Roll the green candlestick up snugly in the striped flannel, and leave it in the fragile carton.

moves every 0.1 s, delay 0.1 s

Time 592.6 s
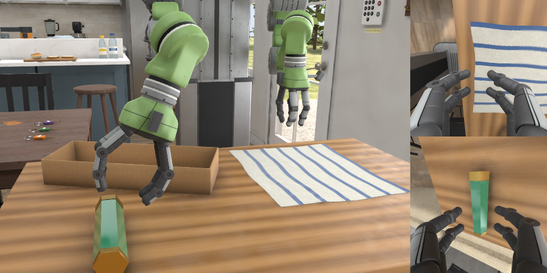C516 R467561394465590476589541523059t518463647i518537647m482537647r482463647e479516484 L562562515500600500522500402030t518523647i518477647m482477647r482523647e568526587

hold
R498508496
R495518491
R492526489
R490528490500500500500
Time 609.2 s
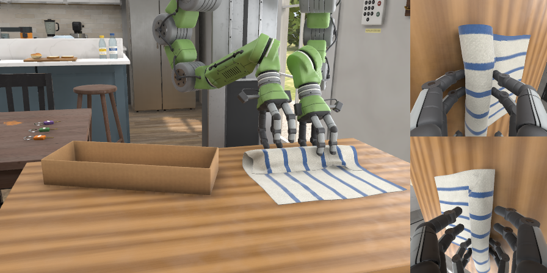C516 R547568482511587452481549585058t519463646i518537647m482537647r482463647e488538564 L575577484511587452519451415045t518531647i518470647m482470647r482530647e595539585

Lt500480494i500527491m500528491r500473491
L500500500501500500500t500482495i500525492m500525492r500476492
R500501500 L501498498508500502500i500524492
R501503498 L502497496516500504500r500477493
R501504497 L502496494520500505500i500524493
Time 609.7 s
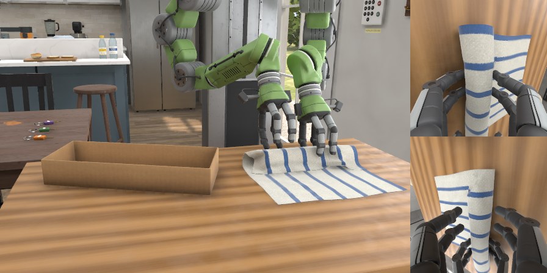C516 R547569482511587452481550585058t519463646i518537647m482537647r482463647e488538564 L575576484510589455519454413043t518530647i518471647m482471647r482529646e594539582

R501504496 L501496493520500505500m500523493
R500503496 L501496493520500505500t500483495
R501502497 L501497494521500505500i500523493r500477493
R501501498 L501498494521500504500
R501500498 L501498494520500504500
